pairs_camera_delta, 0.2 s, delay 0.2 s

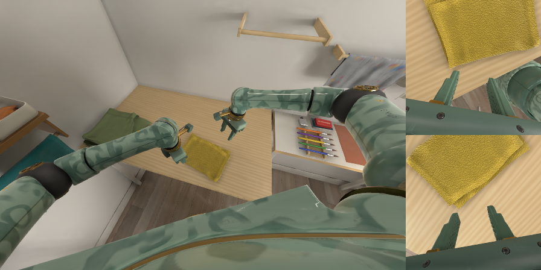R 115 -7 654, -14 60 79, -53 -72 45, 48. L -97 89 588, 10 46 88, 53 73 -44, 48. Base. Head -14 54. Camera 1458, 0 -58 -81

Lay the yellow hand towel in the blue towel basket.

R: position x=-11 y=-17 z=+17 rotation rx=-1.6 ry=-5.7 rz=-7.1 | L: position x=+13 y=+11 z=-2 rotation rx=-0.4 ry=-3.7 rz=-8.4 | base forward=+0 left=+0 turn_left=+0.0 | head pan=+0.1 tilt=-0.1
